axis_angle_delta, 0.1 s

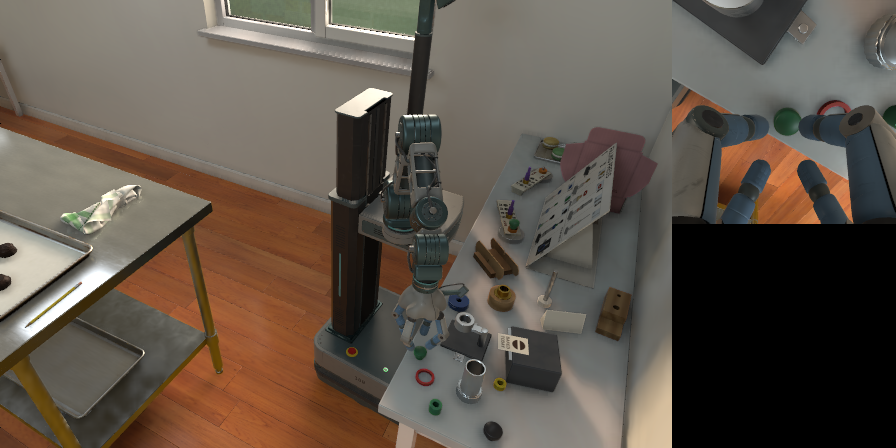R 283 -467 67, 5 -10 -99, -7 -99 10, 45, tips 0 -32 157, 32 0 157, 0 32 157, -32 0 158. Base. Camera 542 -1236 1017, -43 67 -61, 84 55 0

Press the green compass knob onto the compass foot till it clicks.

position: 1.1 0.0 -2.1; rotation: 0.88 0.47 0.00 5.4; gripper: 4.5; index: 0.0 0.0 0.0; middle: 0.0 0.0 0.0; ring: 0.0 0.0 0.0
base: 0.0 0.0 0.0
